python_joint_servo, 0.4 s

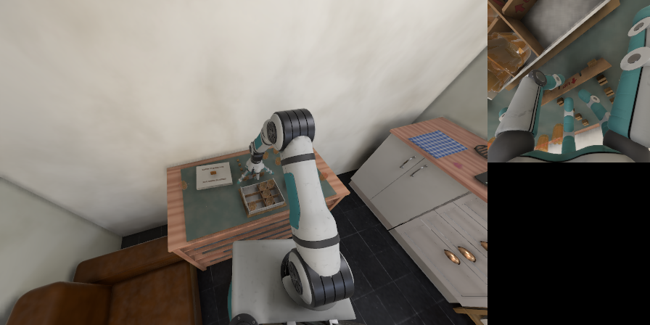R joints -10 49 98 1 29 -7, 617 101 58, 7 2 -100, 96 27 7, 35, tips 0 -25 147, 113 -37 129, 15 21 147, -15 21 147, -111 -36 131. Torso joints 838. Base. Camera 20 185 899, 64 -2 -77, -3 -100 0
arm.servo_j([-0.174, 0.855, 1.708, 0.017, 0.503, -0.120])
arm.gripper.move(0.035)
arm.move_thumb(0.000, -0.025, 0.147)
arm.move_index(0.113, -0.037, 0.129)
arm.move_middle(0.015, 0.021, 0.147)
arm.move_ring(-0.015, 0.021, 0.147)
arm.move_little(-0.111, -0.036, 0.131)
torso.move(0.838)
base.move(0.000, 0.000, 0.000)

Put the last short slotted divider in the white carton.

arm.servo_j([-0.174, 0.870, 1.699, 0.017, 0.499, -0.117])
arm.gripper.move(0.019)
arm.move_thumb(0.000, -0.017, 0.147)
arm.move_index(0.112, -0.036, 0.129)
arm.move_middle(0.010, 0.013, 0.147)
arm.move_ring(-0.010, 0.014, 0.147)
arm.move_little(-0.113, -0.037, 0.129)
